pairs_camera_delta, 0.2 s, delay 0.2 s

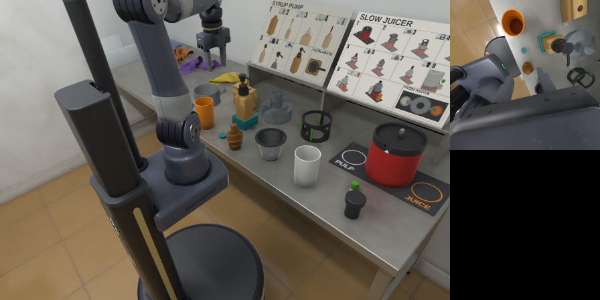R -31 -306 1057, 9 78 62, 79 -43 43, 50. Base. Camera 727, -9 -78 -62

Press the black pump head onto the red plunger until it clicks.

position x=-5 y=+3 z=-4 rotation rx=-0.1 ry=-0.2 rz=+0.2 | base forward=+0 left=+0 turn_left=+0.0
